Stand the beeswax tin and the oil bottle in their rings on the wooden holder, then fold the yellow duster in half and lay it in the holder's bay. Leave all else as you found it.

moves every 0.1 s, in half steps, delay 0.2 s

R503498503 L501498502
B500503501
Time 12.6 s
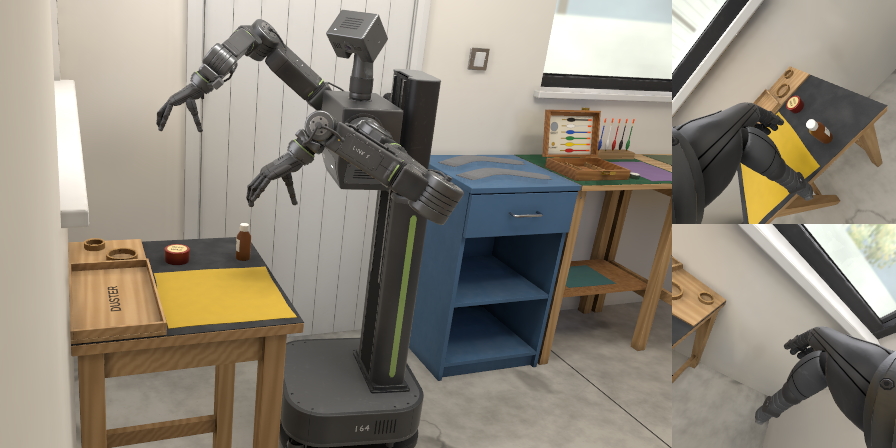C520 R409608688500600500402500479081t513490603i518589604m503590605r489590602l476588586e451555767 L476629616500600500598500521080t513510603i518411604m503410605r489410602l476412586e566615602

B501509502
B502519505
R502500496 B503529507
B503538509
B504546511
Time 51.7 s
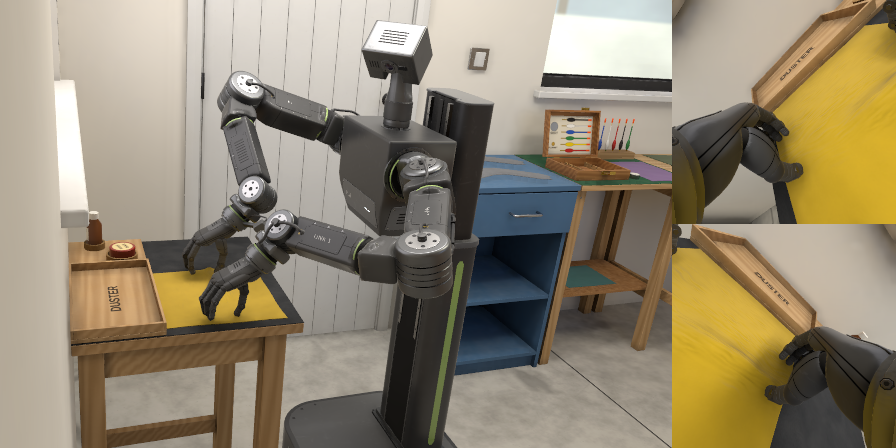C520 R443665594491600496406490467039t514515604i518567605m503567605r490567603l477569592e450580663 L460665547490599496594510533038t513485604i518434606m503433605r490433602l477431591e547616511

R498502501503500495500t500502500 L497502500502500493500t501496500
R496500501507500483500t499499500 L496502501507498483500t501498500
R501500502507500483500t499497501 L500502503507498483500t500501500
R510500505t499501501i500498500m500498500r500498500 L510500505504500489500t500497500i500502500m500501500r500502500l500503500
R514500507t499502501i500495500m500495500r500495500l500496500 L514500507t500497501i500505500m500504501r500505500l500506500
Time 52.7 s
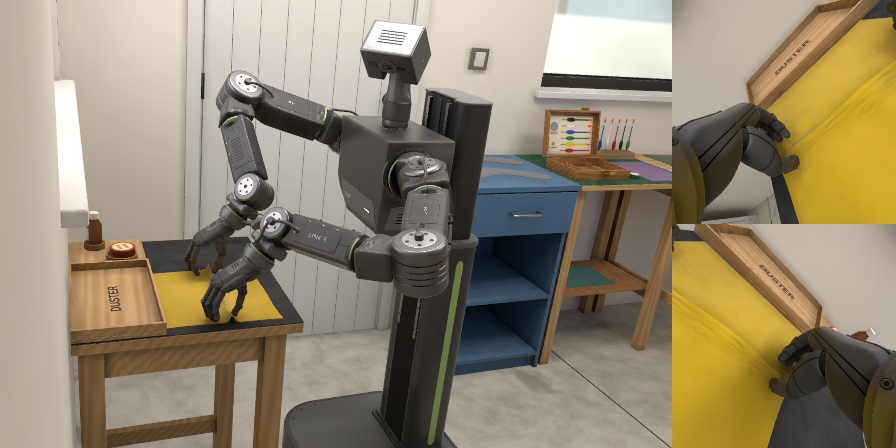C520 R444665594498600500406498467026t513524604i518562605m503563605r490561603l476565592e450579663 L461665547498600499594503534027t513477604i518438606m503435606r490438602l477438591e546615511

R508502506495500510500t500501501i500495500m500494500r500495500l500495500 L507500505497500508500m500505500r500505500l500505500
R507502505495500510500i500495500m500494500r500494500l501495500 L507500505497500508500i500504500m500505500r500505500l500505500
R507502505497500508500t500501501i500495500m500494500r500495500l501494500 L507500505495500510500t499499501i500505500m500505500r500505500l500505500
R507502505498500510500t500502500i500495500m500494499r500495500l500494500 L507500505496500511500i500505500m500505500r500505500l500504500
R507502505498500510500t500502500i500495500m500494499r500494500l500494500 L508500503498500510500t499499501i500505500m500505500r500505500l500504500
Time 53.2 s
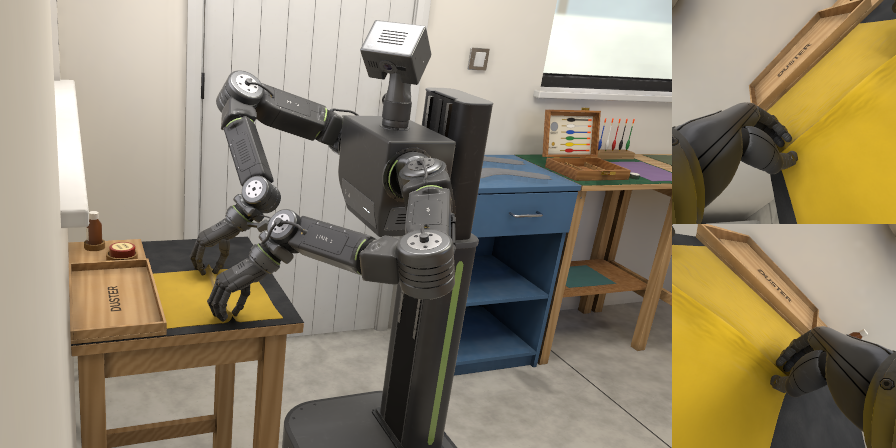C520 R445665595492600497406491467013t513529604i518554605m503555606r490552602l477558592e450579662 L462665547492600497594508534014t513472604i518446605m503444605r490446602l477446591e548616511

R508502503497500508500t499503500i500495500m500495500r500494500l500494500 L508502503498500507500t500498501i500505500m500505500r500505500l500505500
R505502503i500495500m500496500r500494500l500494500 L505502503498500504500t500497501i500505500m500505500r500505500l500505500
R503504503t500502501i500495500m500495500r500494500l500494500 Lt499497501i500507500m500505500r500506500l500505500
Rt500502501i500494500m500494500r500495499l500494500 Lt499495500i500508499m500505500r500506500l500505500
Rt500504500i500493498m500494499l500494500 L501504502t499493499i500503498m500506499r500506500l500505500
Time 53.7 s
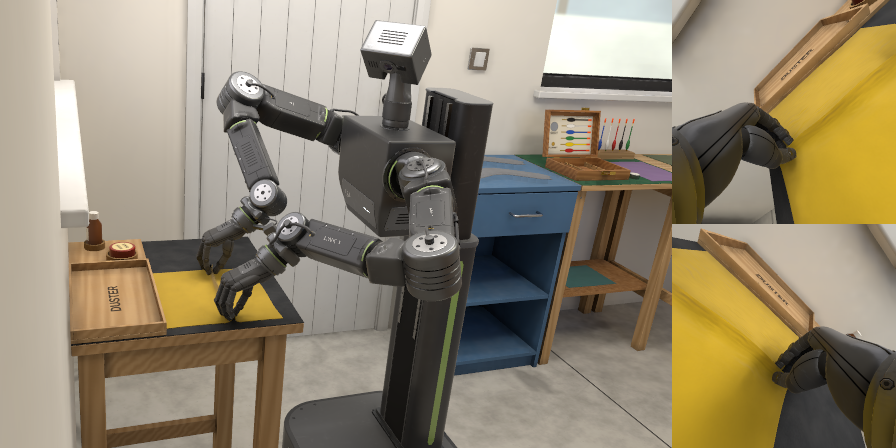C520 R447665595486599495407485467001t513534604i518547606m503547606r490543603l477548592e451580661 L463665548486599495593515533003t513467605i518451606m503452605r490454602l477453592e551616511

Rt500506500i500492498m500498499l500495499 Lm500506499l501504500
Rt500508498i499493498m501495498 Lt499496499m500507499
Rt501515494i498489496m501492496 Lt500494498i499508498m500503498
Rt502522491i497483493m501488495 Lt500487495i499512497m501504497
Rt502523491 Lt501480492i499515496m501506496
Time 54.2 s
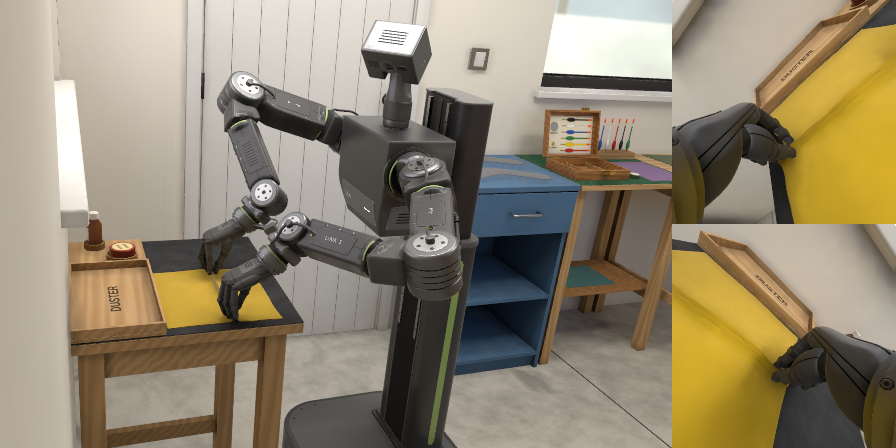C520 R447665595486599495407485467000t513534606i519546607m503547607r490538602l476540591e451580661 L464664548485599495593515533000t513466606i518450606m503456607r489461603l477460592e551616511

Lt502478491i499515495
R501504502 L501504502
R500498500t501524490 L501498502t501478490i498514494
R500490500 L501490502
R498480501 L503482500
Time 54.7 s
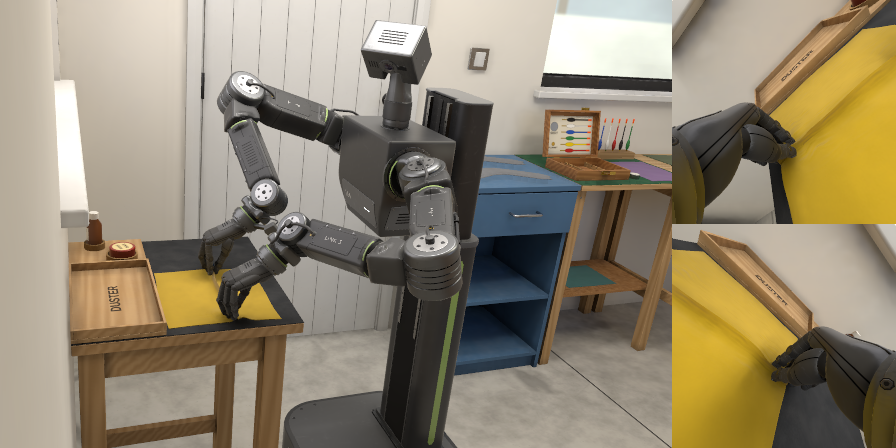C520 R447664595486599495407485467000t514535606i521546607m502546607r490538602l476540591e451580661 L463665548485599495593515533000t514465605i519453607m503455606r489461603l477460592e551616511

R500472503 L503472500
R503468503 L503468503m501508496
R503470503 L501470504
hold
R500490503
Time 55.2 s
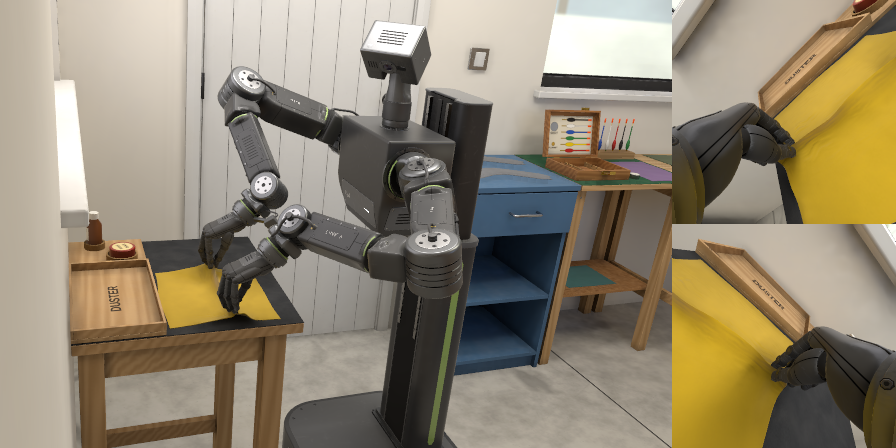C520 R447660595486599495407485467000t514535606i521545606m502546608r490538602l476540591e451577662 L464660548486599495593515533000t513465605i518453606m503454606r489461603l477460592e551615510

hold
hold
L501498502
R501502502 L501500502
R501514502502500499500 L501510502500500497500
R501526502502500496500 L500522503
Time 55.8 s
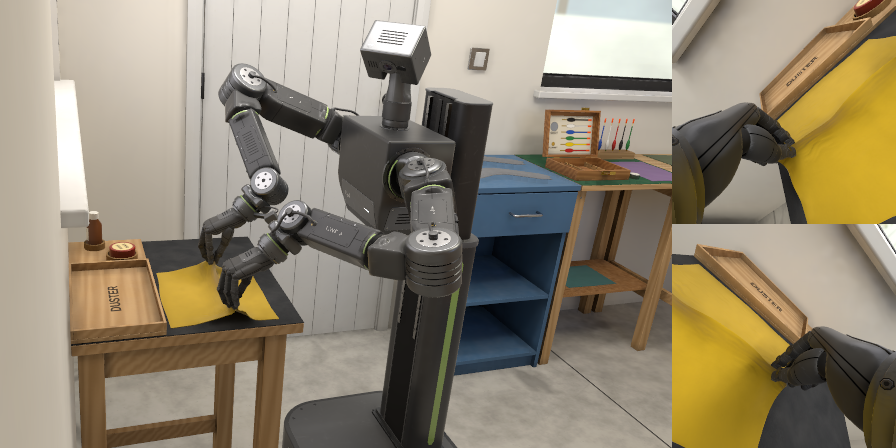C520 R447658595486599495407485467000t514535606i521545606m502546608r490538602l476540591e452575663 L464659548486599495593515533000t513465605i518453606m504454606r489461603l477460592e551614510

R500534503503500495500 L500530503500500494500
R500532503502500493500t501523491i495485494r500500501l500501501 L501530502500500494500t501479491i499513495l499500500
R504524505t500511495i496494497m501497497r499508502l498507502 L505522503502500496500t500490496i499504498m500500498r499493501l498493501
R507514505t499490499i497510500m501515500r499517502l498518502 L507514505t499510500i500489500m499488499r499481501l497481502
R511508506t499477499i498521500m501519500r499524501l500523500 L510508505t499522499i500481499m500485499r500476500l500476501
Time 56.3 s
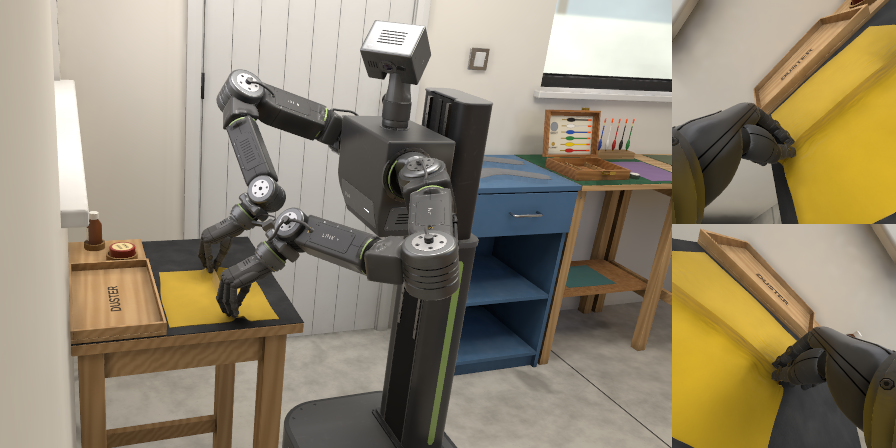C520 R447664595489599497406489467000t514535606i521545606m503543606r490539602l476541592e451579662 L464664548489599496594512533000t514465605i518453606m504454606r489461603l477460592e550616511

R510506505t500475499i499521499m501522499r500522500l502518499 L510504505t499525500i500481499m500482500
R512502505t500474500i499516498m501516499r501512498l502510499 L511502506t500525500i500489499r501492499
R512502505t500475500i499506499m500507500r501505498l502507499 L514502507t500523500m500494500r501495499l501494498
R515502505t500476500i500501500m500501500l501504499 L514502507t500521500
R514504507t500479500i500499500 L514502507t500519500l501497499
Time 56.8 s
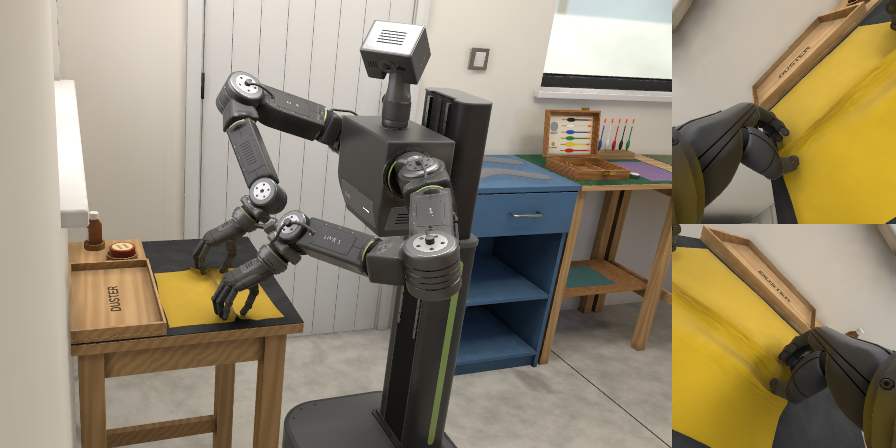C520 R448665596489599496406489467034t513521603i518567605m504568605r489566603l476565593e450580662 L465665549489599496594511533033t513479603i518434605m504434606r489436603l476435593e551616511

R514504507t499492501r500498500l500499500 L512502505t500517500
R514504507t500506501i500495499m500498499r500496500l500496500 L512504505
R514504507t500514499i500492499m500496499 L514504507t499514500
R514504507t500515498i500491499m500495499r500497500l500497500 L514504507
R510502505t499493502i500504501m500501501r500504500l500504500 L512504505t499511500
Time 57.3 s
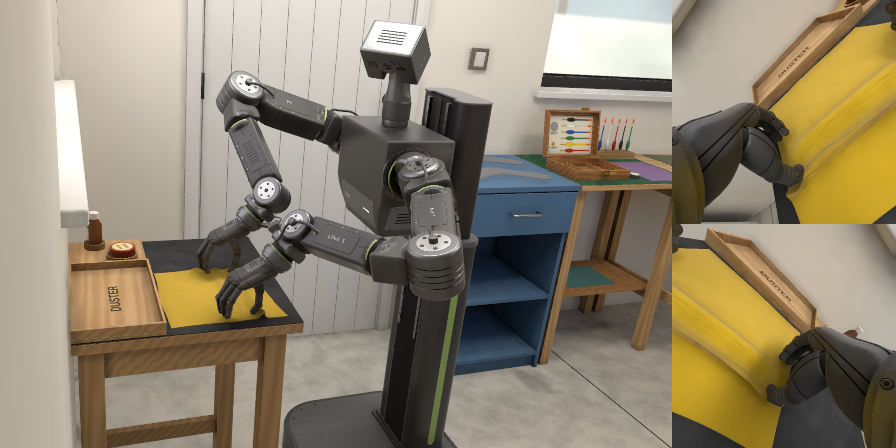C520 R451665596490599496406489467036t513517603i517564605m504566604r490564602l477566592e451579662 L467664549489599496594511533045t514491603i518433605m504433606r490433602l477431592e552616510

R510502505t499487502i500507501 L512504505t499510500
R510500505t499483502 L512504505t499509500
R514500507t499482501l500501500 L514502507t499508500
R511492506t499481501 L512494505t499507500
R505484503t499482501 L505486503t499507500
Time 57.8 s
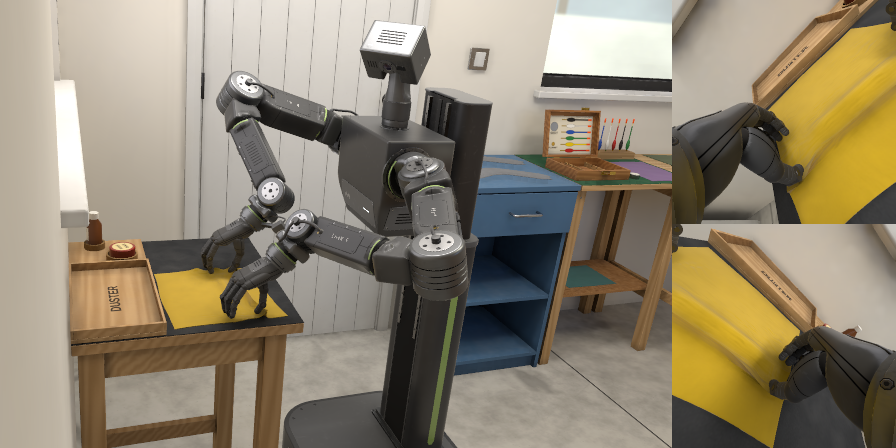C520 R452665597490599496406489467033t513520603i518566605m504566605r490567602l477569592e451579661 L469664550490599496594511533044t513490604i518433605m504433606r490433602l477431592e554616510

R487482498t499486500 L489480496t499504500
R472482492t500501500 L472480492t500496500
R461490489t501508500 L462490490t500493500
R464496489t501509500 L462496490
R476500494t500506500 L476500494
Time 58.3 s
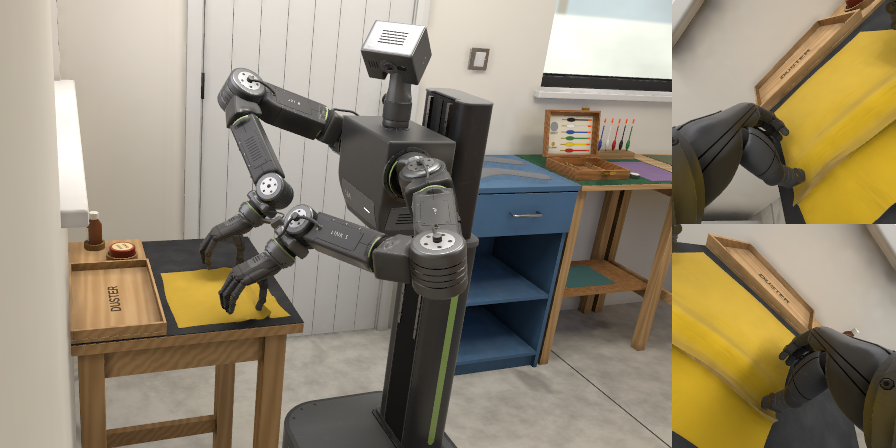C520 R450662596490599497406489467050t512504605i518566605m504566605r490567602l477569592e451578662 L467662549490599496594511533047t512493604i518433605m504433606r490433602l477431592e553615510

L490498498
hold
hold
hold
R505504503500498500500 L507506505
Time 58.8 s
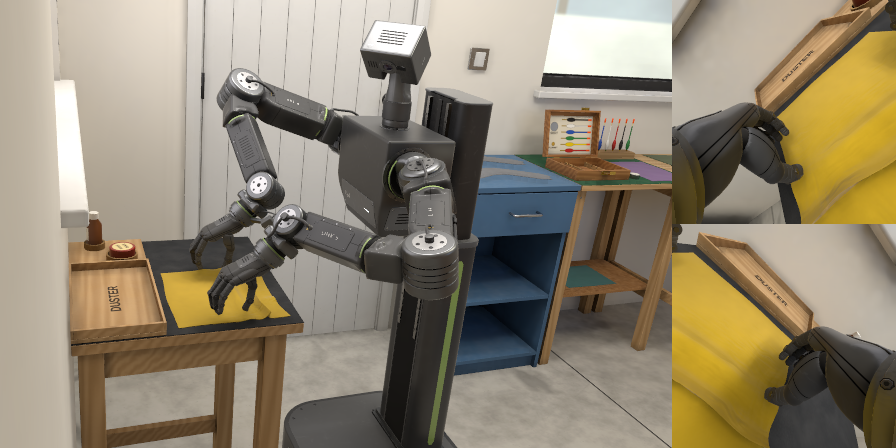C520 R446662595490599497406489467042t512512605i518566605m504566605r490567602l477569592e451578663 L463662548489599496594511533043t512489604i518433605m504433606r490433602l477431592e550616511

R510510502 L512510505500498500500
R510514502500496500500 L512514505
R505514503 L508512503
R503510503 L504512502
R500508503 L501508502
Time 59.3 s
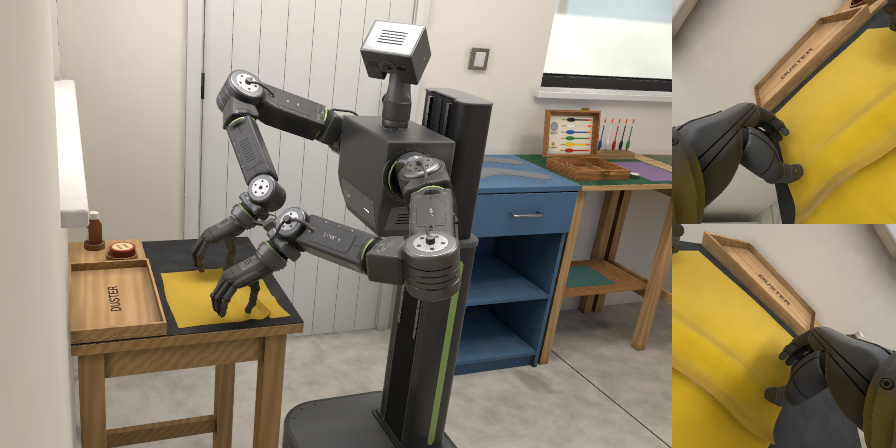C520 R447664595490599497407489465042t512512605i518566605m504566605r490567602l477569592e450579663 L465663548489599496593511534043t512489604i518433605m504433606r490433602l477431592e551616511

Lt500499501
hold
hold
Lt501500500
Lt501500500
hold
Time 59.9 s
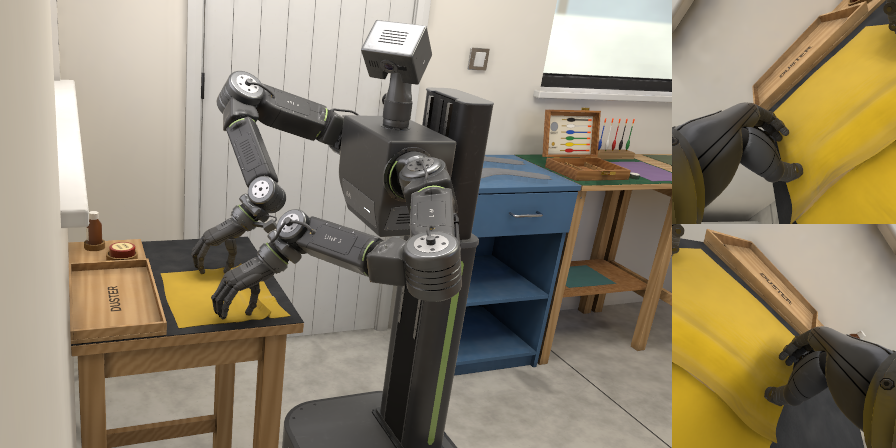C520 R448664595490599496407490465042t513512604i518566605m504566605r490567602l477569592e450580663 L465664548490599497593511534042t512488605i518433605m504433606r490433602l477431592e551617511

R494504500500502503500 L494504500e493496501
R489504499 L489504496
R485504497 L485504495
R483504496498500501500 L482504494
R480504496t500505500 L479504494t501494500
R479504494t500508500 L479504494t501491500
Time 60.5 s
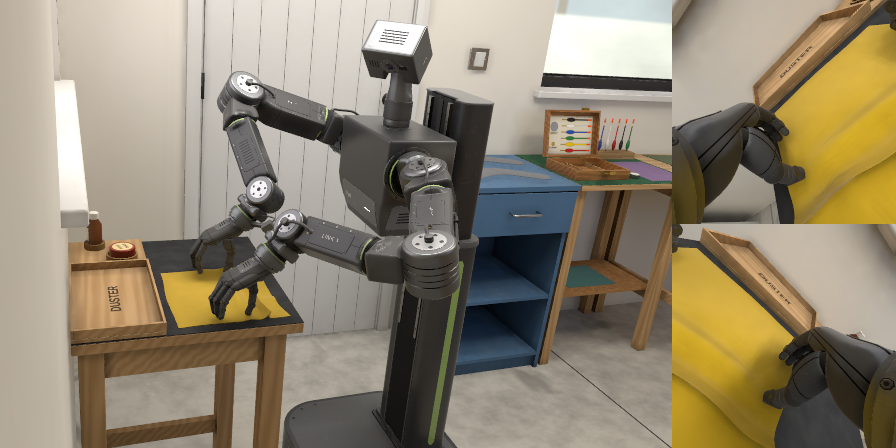C520 R446664595490599497407489466047t513507605i518566605m504566605r490567602l477569592e450580662 L464664548490599497593511534047t513493604i518433605m504433606r490433602l477431592e550616511

R479504494t500511500 L479504494t501488500
R480504496t501512500 L482504494t501487500
R485504497t501513499 L486504496t501485500
Rt501514499 Lt501484500
Rt501514499 Lt501484499
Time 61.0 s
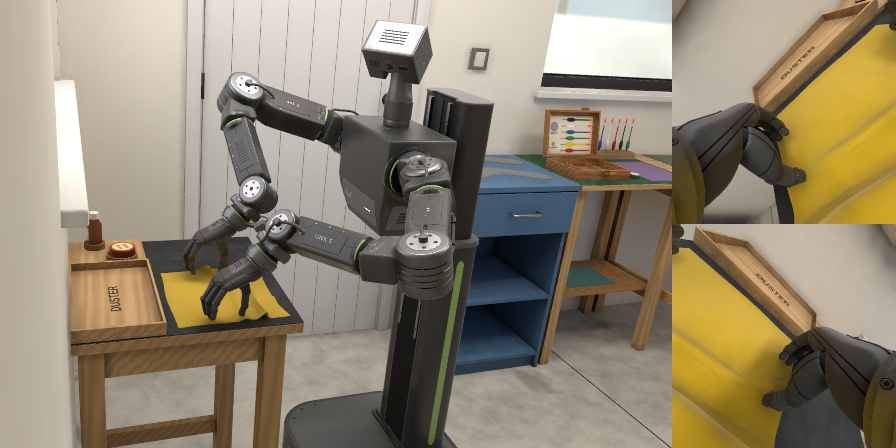C520 R443664593490599496407489466048t512506605i518566605m504566605r490567602l477569592e450580663 L460664547490599497593510534049t512495605i518433605m504433606r490433602l477431592e547616511

Rt501512499 Lt501485499
Rt501510499 Lt501491499i500505500m500504499r500504500l500505500
L499504498t501488498i500510499m500507499r500508500l500509500
Lt501489498r500508500l500508500
Rt500503500 Lt500501500i500497500m500498500r500501500l500499500
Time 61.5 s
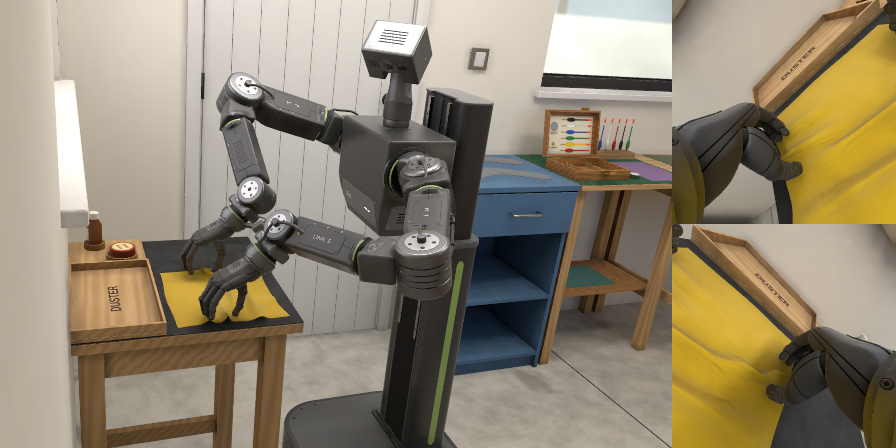C520 R442665593490599496407489466037t513517604i518566605m504566605r490567602l477569592e450581663 L459664546490599497593511534037t513486605i518436605m504435605r490436602l477434592e547616511

R498502501502500493500t500502500 L497502500501498492500t499508501i500492501m500494501r500493500l500493500
R501500502500500500500t500500501 L501500502500500500500t499511501
Rt500499501 Lt499511501m500498500l500496500
Rt499498501 Lt499511501
Rt499497500 Lt499511500
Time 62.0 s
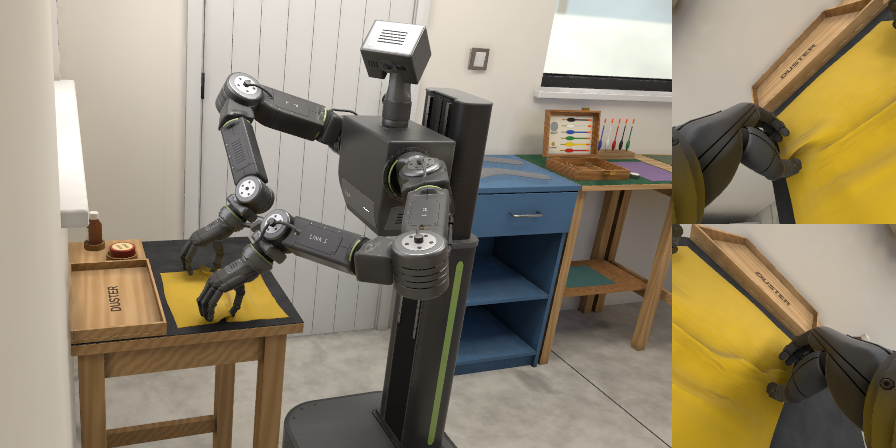C520 R442665593491600497407490466036t513517604i518566605m504566605r490567602l477569592e450581663 L459665546491600497593509534036t513483604i518434605m504433606r490434602l477433592e546616511

Rt499496500 Lt499511500
R500500503t500501500i500498500m500498500r500498500l500498500 L503500503t499503500i500502500m500502500r500502500l500502500
R501494502t500503500i500495500m500495500r500495500l500496500 L503496503t499497500i500505500m500505500r500505500l500505500
R503488503i500495500l500496500 L503488503t500496500i500505500
R503480503t499504500i500495500m500495500r500495500l500496500 L501480502t500496500i500505500m500505500r500505500l500505500
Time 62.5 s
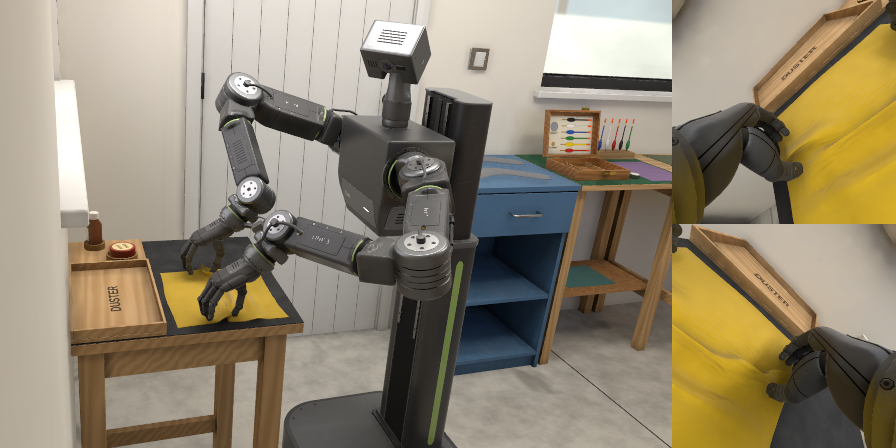C520 R442664593490599496407489466035t513517604i518565605m504565605r490566602l477568592e450580663 L459664546490599497593511534039t513486604i518435605m504435605r490434602l477433592e547616511

R503474503i500495500m500495500r500495500l500496500 L501474502t500496500i500505500m500505500r500505500l500505500
R501472502t500503500i500495500m500495500r500495500l500495500 L501472504t500496500i500505500m500505500r500505500l500505500
R500472503t500503500i500494500m500495500r500495500l500495500 L501472504t500496500i500506500m500505500r500505500l500505500
R500480503t500504500i500494500m500495500r500495500l500495500 L500480503t500496500i500506500m500505500r500505500l500505500
Ri500494500m500495500r500495500l500495500 L501488502t500496500i500506500m500505500r500505500l500505500
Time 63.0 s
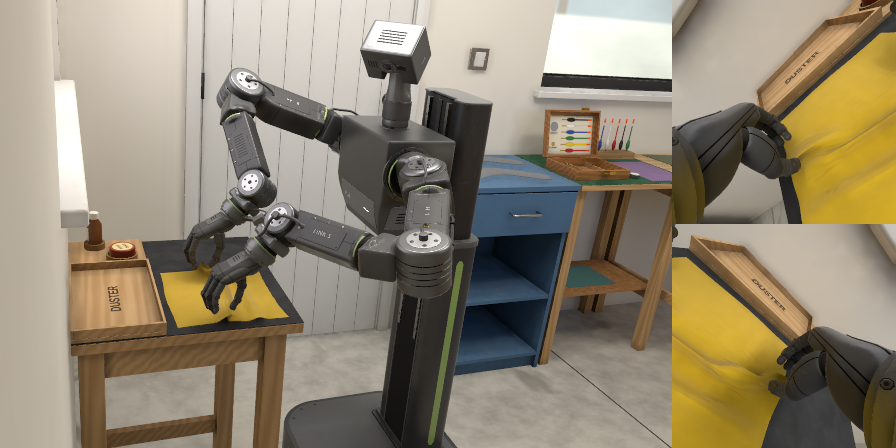C520 R442660593490599496407489466022t513522604i517557605m504557605r490558602l477561592e450578664 L459660546490599497593511534025t513481604i518443605m504443605r490443602l477441592e547615511

Rt500504500i500494500m500495500r500495500l500495500 L501496502t500496500i500506500m500505500r500505500l500505500
Rt500504500i500494500m500495500r500495500l500495500 Lt500496500i500506500m500505500r500506500l500505500
Rt500504500i500494500m500495500r500495500l500494500 Lt500496500i500506500m500505500r500506500l500505500
Rt500504500i500494500m500495500r500495500l500494500 Lt500495500i500506500m500505500r500506500l500506500
Rt500504500i500495500m500495500r500495500l500494500 Lt500495500i500505499m500505500r500506500l501506500
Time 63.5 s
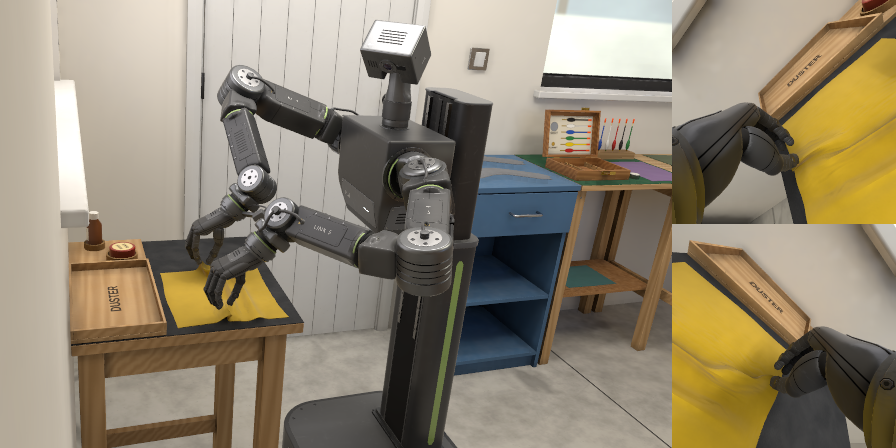C520 R442658593490599496407489466008t513528604i518548606m504549605r490550602l477553592e451576665 L459658546490599497593511534010t513475604i518452606m504451605r490451603l476449592e547614511

Rt500504500i500496499m500495500r500495500l500494500 Lt500495500m500505500l501505500
Rt500495500i500509500m500507500r500507500l501506500 Lt500504500i500488501m500492500r500490500l500491500
Rt500489500i500516500m500512499r500514500l501514500 L503498503t500511500i500486500m500485500r500483500l500488500
R504500502t500484500i500518500m500516500r500518500l501515500 L505498503t500516500i499483500m500481500r500480500l500482500
R505500503t500482500i500519500m500516500r500517500l500517500 L507498505t500518500i500481499m500482500r500482500l500481500
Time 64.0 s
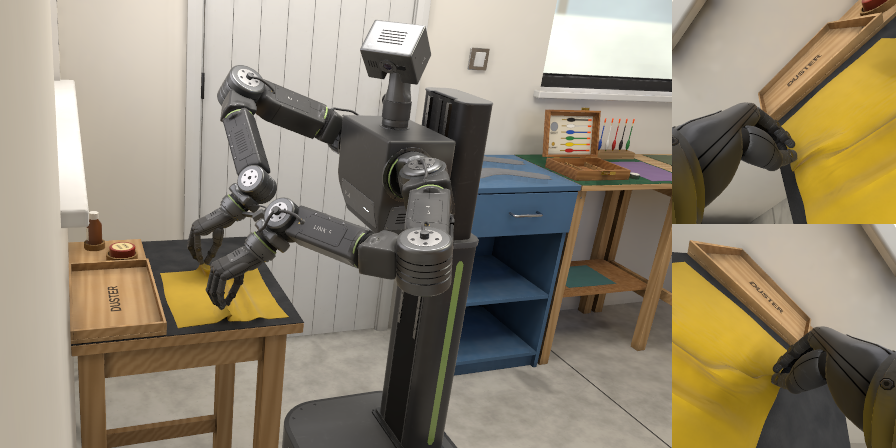C520 R442658593490599496407489466005t513529605i518547606m504547605r489549602l477549592e451576665 L459658546490599497593511534007t513472605i518452606m504452605r490451603l476450592e547614511

Rt500484500i500516500m500518500l500516500 L507498505t500515500i500483500m500485500
R505498503r500510500l500512499 L508500506r500491499l501492500
R505500503 L510502505
R505502503 Ll500497499
R505504503 L508504503
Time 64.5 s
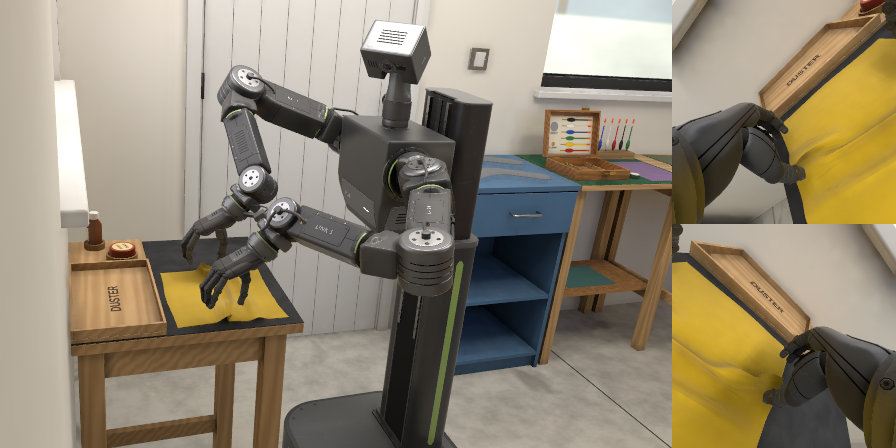C520 R442658593490599496407489466052t513507605i518571606m504572605r489571603l477574592e451576665 L460658547490599497593511534052t513493605i518428605m504428605r490428602l477427592e548614511

R504506505 L505504503
R504506505 L507506505l499497499
R504506505 L505504503l499496499
hold
L503500503l500498499
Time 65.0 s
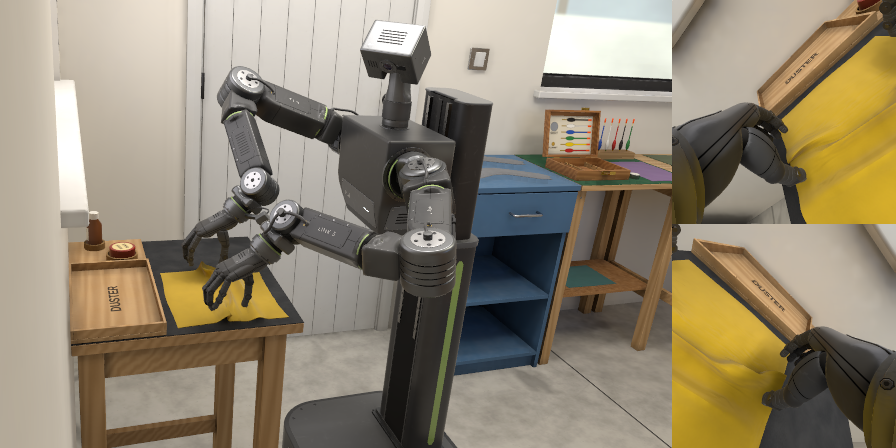C520 R443660594490599496407489466054t513506605i518572606m504573605r489573602l478572593e451577664 L462660547490599497593511534054t513494605i518428605m504427605r490427602l477428592e549615511

hold
hold
R501504502500498497500t500505500i500496500m500495500r500495500l499499499 L504504505499498498500t500495500i500505500m500505500r500505500l500505500
R500508500500498494500l499499499 L508510506500498494500
R500516500502498490500i500496500m500495500l499500499 L508516506501498492500r500505500
R498518501502500490500t500505500m500499500l499500498e490524506 L505518503502500490500t500496500i500502500r500502500
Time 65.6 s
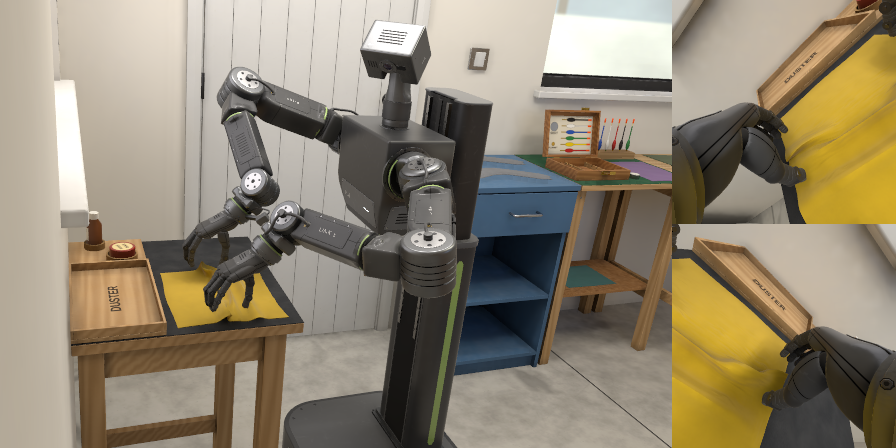C520 R444660594490599496407489465052t513507605i518571606m504572605r489572603l478571593e450577664 L462660547490599497593511534052t513493605i518429605m504428605r490428602l477427592e549615511

R500520503502500490500t501514498i500493499m500496499e488532508 L501518502503500492500t500488498i500506499m500504499
R500518503502500493500t500502500i500498500m500499500l500502498e487534509 L501518502502500493500t500498500i500502500m500501500
R501514502502500496500t500496500i500501500l500501499e491526505 L500514503t500502500i500498500
R501510502e494516502 L503510503500500497500
Re499508498 Lt500503500i500498500m500499500
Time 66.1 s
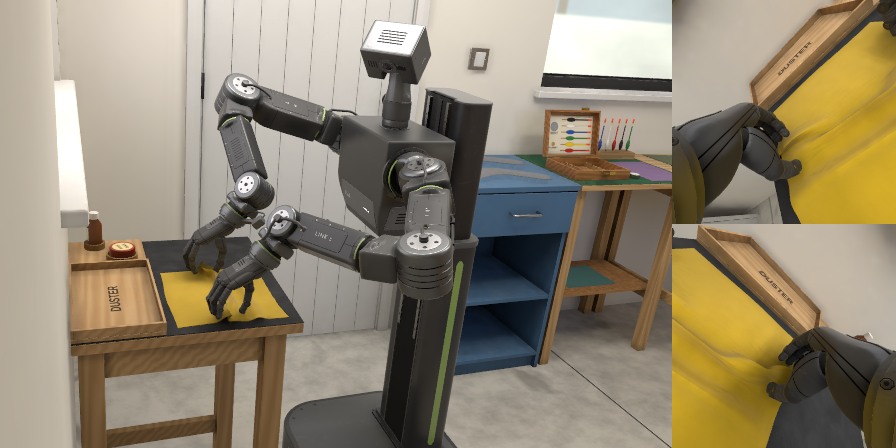C520 R443664594497600498406496465034t513518604i518564605m504566605r489568603l477569592e448582666 L463664548496600498594504535035t513483604i518436605m504434605r490432602l477430592e548616511

Rt500496500 L501504502t500504500
Lt500505501
Rt500495501 Lt500506501
Rt500494501 Lt500506501
R503504503500500500500 Lt500507500
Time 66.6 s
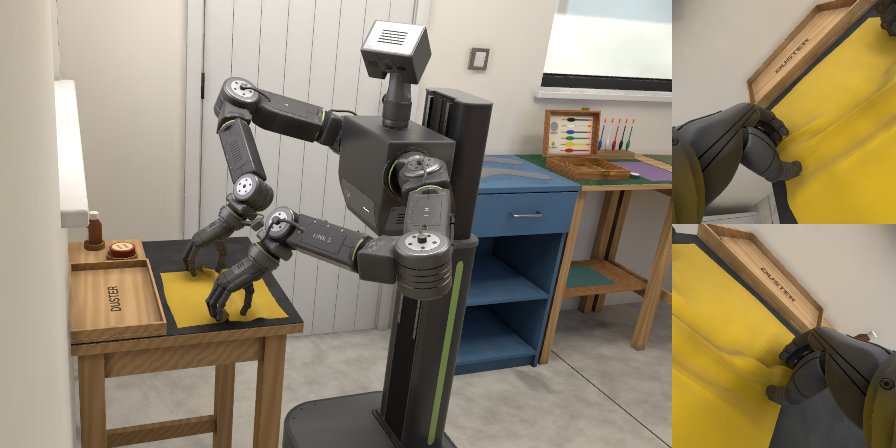C520 R443665593498600499406497465040t513515604i518567605m504567605r489568603l477569591e448584666 L463665548498600499594503535039t512485604i518433605m504433605r490432602l477430592e547616511

R503502503t500503500i500495500m500495500r500495500l500494500 Lt500497500i500505500m500505500r500505500l500505500
R503502503502500499500 L504502502500500500500
Rt500504500i500495500m500495500r500495500l500494500 L504500502i500505500m500505500r500505500l500505500
R500500503501500502500i500495500m500495500r500494500l500494500 Lt500497500i500505500m500505500r500505500l500505500
R500500503498500504500t500504500i500495500m500495500r500494500l500494500 L500500500500500503500t500497500i500505500m500505500r500505500l500505500
R500500503497500508500i500494500m500495500r500494500l500495500 L501500502498500507500t500496500i500505500m500505500r500505500l500505500
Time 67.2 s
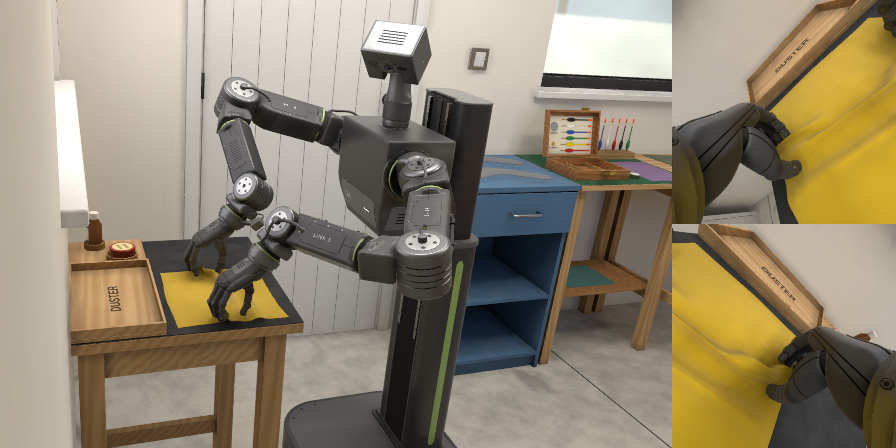C520 R444665594499600499406499465033t513516604i518562605m504562605r489563603l477563591e448584666 L463665548498600499594502535033t513484604i518438605m504438605r490437602l477435592e547616511

R501502502495500510500t500505500i500494500m500495500r500494500l500495500 L501502502497500508500i500505500m500505500r500505500l500505500
R501502502496500511500i500494500m500495500r500494500l500495500 L501502502496500511500t500495500i500505500m500505500r500505500l500505500
R500502503498500510500t500506500i500494500m500495500r500494500l500495500 L500502500496502511500t500495500i500505500m500505500r500505500l500505500
R498502501498500510500t500507500i500494500m500495500r500494500l500496500 L500502500496502511500t500494500i500505500m500505500r500505500l500505500
R498504501497500508500t500503500i500494500m500495500r500494499l500496500 L500504500495500510500t500498500i500505500m500505500r500505500l500505500
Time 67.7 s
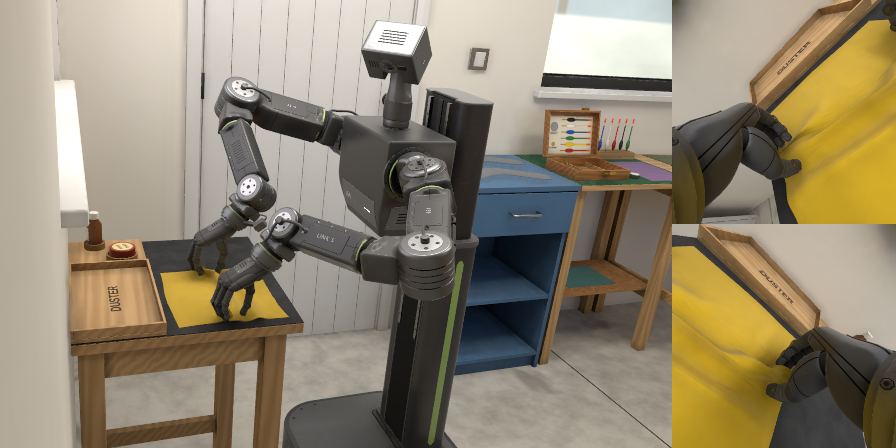C520 R444665594494600497407493465024t513517605i518553606m504554605r489554603l477554591e448584665 L464665548494600498593506535025t513483605i518445605m504445605r490445602l477443592e548616511

R498504501497500508500t500503499i500494500m500495500r500494499l500495500 L500504500497500508500i500505500m500505500r500505500l500505500
R498504501498500507500i500494500m500495500r500494500 L498504501497500505500i500506500m500505500r500505500l501505500
Ri500493499m500495500r500495500l500495500 Li500506500m500506500r500505500l501505500
Ri500493498m500495500r500495500l500495500 L500504500i500506500m500506500r500505500l500505500
Rm500495500r500495500l500495500 L500502500i500506499m500506500r500505500l500505500
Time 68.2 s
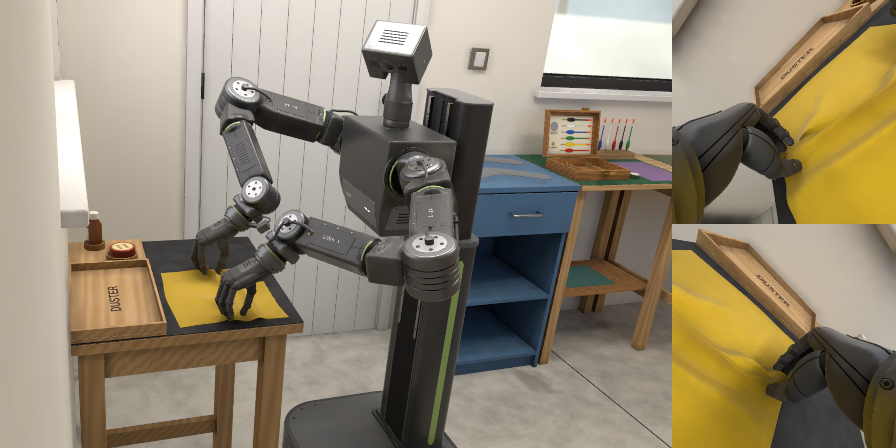C520 R444664594488599496407488465017t513516605i518545606m504547605r489545602l476547591e448584664 L464664548488599496593513534018t513484605i518453606m504453606r490453602l477451592e550617511

R500504503m500495500l501495500 Lt500494499r500505500l500506500
Rt500510499i500498499m500499499l501497500 Lt500486498i499504499m500502499r500505500
Rt501518497i499494497m500498498 Lt501479495i499507497m500503497
Rt502524494i499492496m500497497 Lt502477494i499509496m500504497
Rt502522494i499494497 Lm500504498
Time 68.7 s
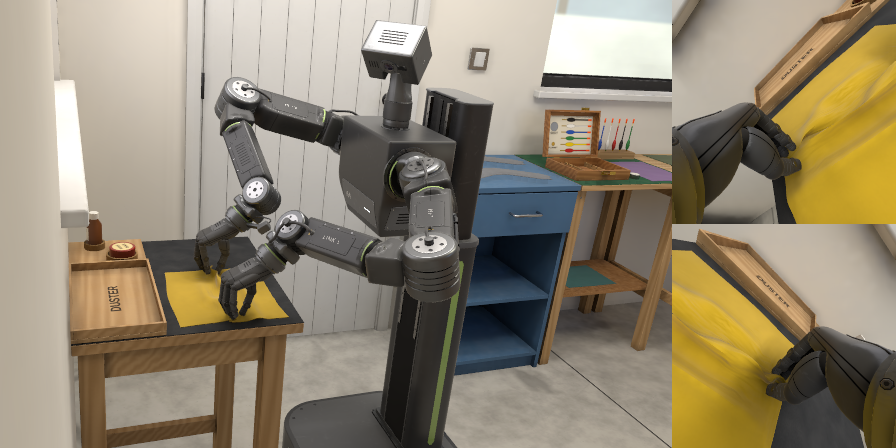C520 R444664594488599496407487465010t513517605i518538604m504540605r489538602l477540592e448584664 L464664548488599495593513534007t513480605i518461605m504460606r490460602l476459592e550617511

Rm500497499 Lt502486496m500504499
Lt502487495i497506497
R500502503498500501500t502521494 Lt502486495m501504499
Rm500497499 Lm501503499r500499500
L501492502t502494498i498499500m500497500r499493501l498495501
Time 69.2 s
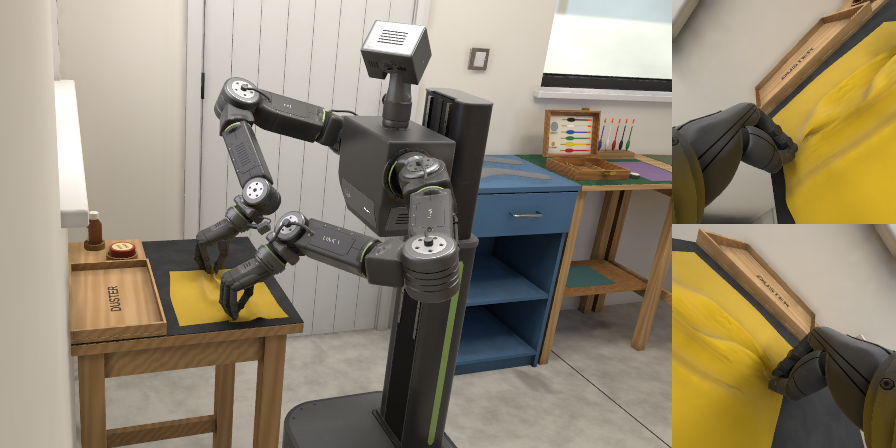C520 R444664594488599496407487465001t513523605i517536603m504538604r489538602l477540592e448584664 L463665548487599495593514534000t512468603i520464603m503464604r490462602l477460592e550617511

Rt502521493m501496499 L501484502t501508501i499486503m499486502r499483501l498482502
L503480503502500499500t501517501i499476502m499474502r499478501l499476500
L504482505502498496500t500518502m500478501r500480500l501482499
L504488505503498492500i499484500m501486499r501489499l502492499
L504494507503500492500m501494499r501495499l502495499
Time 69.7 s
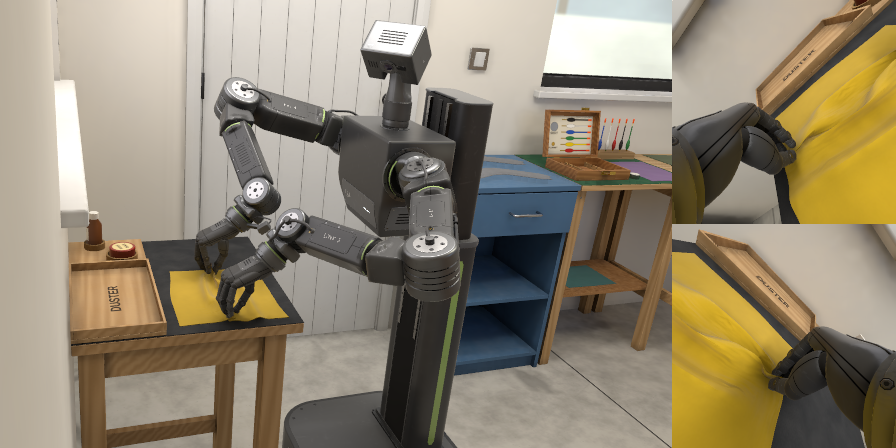C520 R444664594487599495407486465001t513523605i517536603m504537604r489538602l477540592e448584664 L463663548487599495593514534010t513474603i519452606m502450606r489447603l474445594e550616511

L502500506503500492500
L502502506503500492500
L503502503502500493500
L503500503
hold
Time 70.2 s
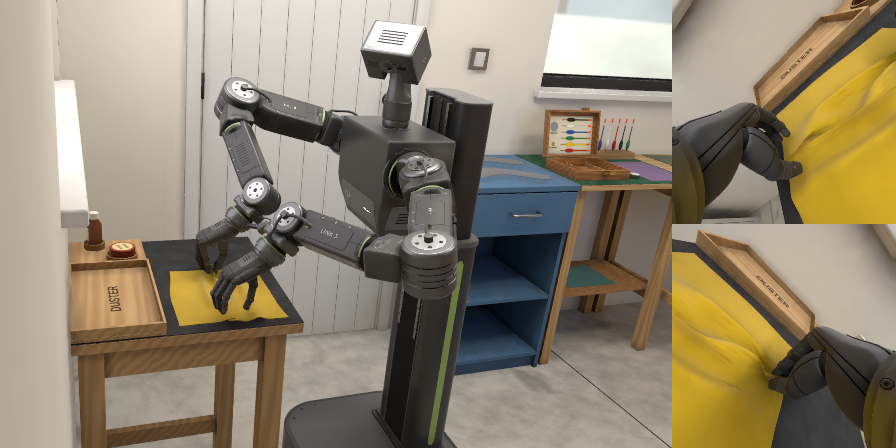C520 R444664594487599495407486465001t513523605i517536603m505537605r489538602l477540592e448584664 L464662549493600498593507535037t512486605i518436606m503436605r490435602l477434592e549616511

hold
hold
L500506503
L498514501
L500518500
L501516502
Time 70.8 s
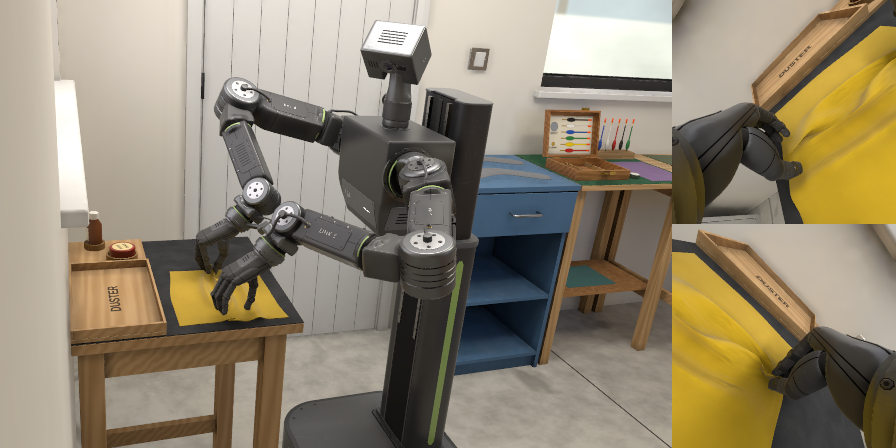C520 R444664594487599495407486465001t513523605i517536603m505537605r489538602l477540592e448584664 L465662549495600498594506535037t512486605i518436606m503435605r490435602l477434592e549616511

L501510502
L500508503499500498500
hold
Lt501500500
L500506500500500500500
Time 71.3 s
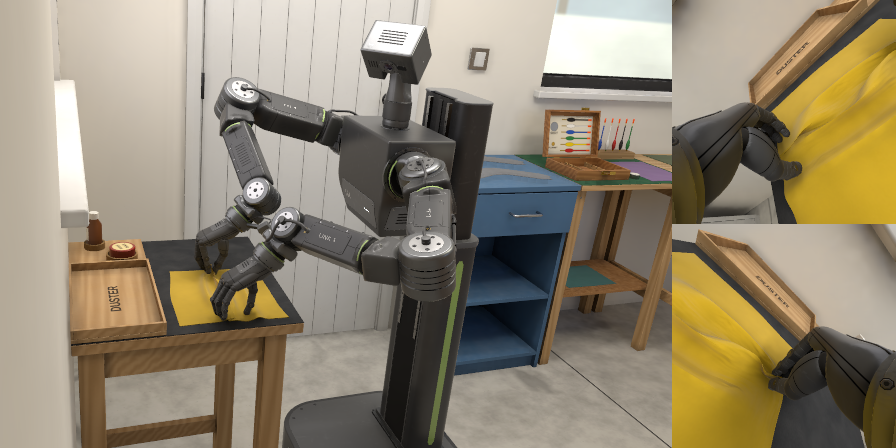C520 R444664594487599495407486465001t513523605i517536603m505537605r489538602l477540592e448584664 L465665549495600498594505535037t512486605i518436606m503435605r490435602l477434592e549617511

hold
hold
Lt501497500i500504500m500503500r500503500l500503500
L500506500500500503500t501495500i500506500m500505500r500505500l500505500
L499506498i500507500m500505500r500506500l500505500
L497506500i500507500m500505500r500506500l500505500
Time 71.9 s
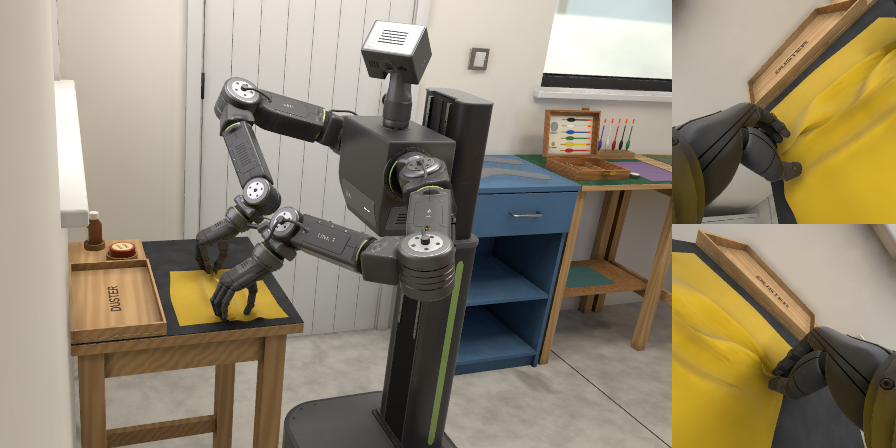C520 R444664594487599495407486465001t513523605i517536603m505537605r489538602l477540592e448584664 L465665549496600498594504535036t512486604i518438606m503437605r490437602l477435592e548617511

L496506498t500499500i500507500m500505500r500506500l500505500
Li500507500m500505500r500506500l500505500
L496506498i500507500m500505500r500506500l500505500
Lt500498500i500507499m500506500r500506500l500505500
L497508500i500508499m500506500r500506500l500505500
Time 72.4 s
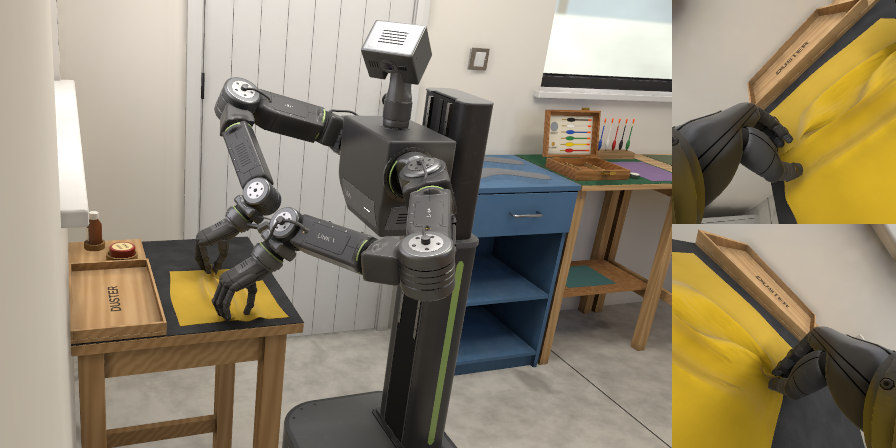C520 R444664594487599495407486465001t513523605i517536603m505537605r489538602l477540592e448584664 L464665549495600499594505535028t512488605i518448606m503445605r490446602l477443592e548617511

L497508500i499507499m500506500r500506500l500505500
Li499506500m500506500r500506500l500505500
L497508500i500506499m500507499r500506499l500505500
Lt500494500i500502499m500502499r500506499l500506500
Lt501485499i500504499m500504498r500505500l500508500
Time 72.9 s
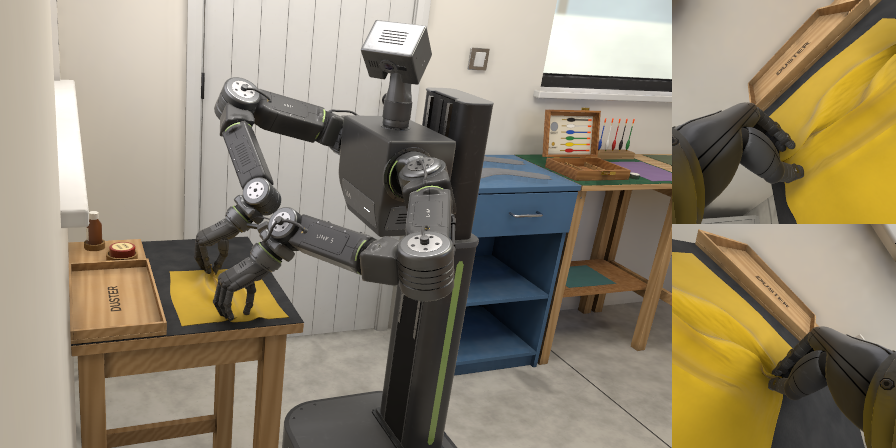C520 R444664594487599495407486465001t513523605i517536603m505537605r489538602l477540592e448584664 L463665548495600498594505535023t512491605i517458606m503451606r489456603l477451592e548617511

L500508500t501478497i499506498m501506498
Lt502473495i499508497m501506498
Lt502473495i499508497m500506498
Lt502478495i499506497m500507498
hold
